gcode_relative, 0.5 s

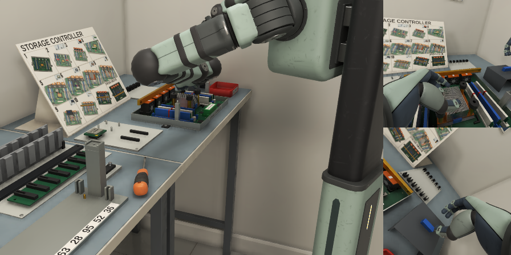R 673 -248 137, 1 -1 -100, 94 35 1, 28, tips 13 19 104, 20 60 106, 5 59 105, -8 34 55. L 499 -17 93, 37 -67 -64, -87 -49 0, 22, tips 13 -16 105, 13 -63 105, 5 -37 62, -8 -34 55. Base. Camera -434 1052 481, 61 -71 -36, -75 -66 2

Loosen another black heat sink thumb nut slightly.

T1 G91 G1 X0.3 Y0.1 Z-0.2 A0.0 B0.0 C0.0 S28.8
T2 G91 G1 X47.2 Y-28.7 Z-4.5 A-0.1 B-0.3 C-31.3 S21.9
